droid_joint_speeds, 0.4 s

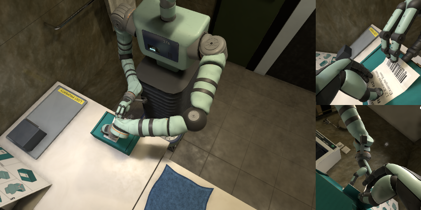R joints 0 15 -45 115 -75 -46 104, 424 -47 919, 88 18 -45, 46 -3 89, 17, tips 12 23 105, 18 52 106, 4 53 105. L joints 80 31 -79 79 107 -50 -8, 507 -46 902, 0 0 -100, -20 98 0, 30, tips 19 -17 105, 18 -60 106, 3 -59 105. Torso joints 270. Base. Camera 660 331 1757, -41 -26 -87, -50 86 -2

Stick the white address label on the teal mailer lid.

[0.01, 0.00, 0.01, -0.01, 0.01, 0.00, 0.00, 0.84, -0.001, -0.003, 0.004, 0.000, 0.000, 0.000, 0.000, 0.000, 0.000, -0.01, -0.01, 0.01, -0.03, 0.02, -0.01, -0.03, 0.57, -0.011, -0.001, -0.002, 0.000, 0.000, 0.000, 0.002, -0.004, -0.001, 0.000, 0.000, 0.000, 0.000]
